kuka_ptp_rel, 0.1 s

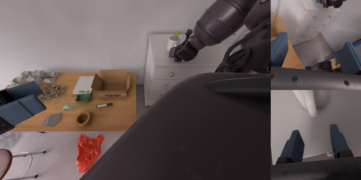R joints 40 124 -69 135 5 -61 -31, 458 -596 368, 49 -63 -60, -79 -61 0, 50. L joints 51 34 -7 136 -89 67 -2, 524 44 532, -1 -98 -21, -93 -7 36, 94. Torso joints 109. Camera 275 -50 719, 39 -40 -83, -71 -71 0

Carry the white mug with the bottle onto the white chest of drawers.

R: PTP_REL {A1 -0.13, A2 0.31, A3 -0.10, A4 1.32, A5 -0.25, A6 -1.02, A7 0.38}
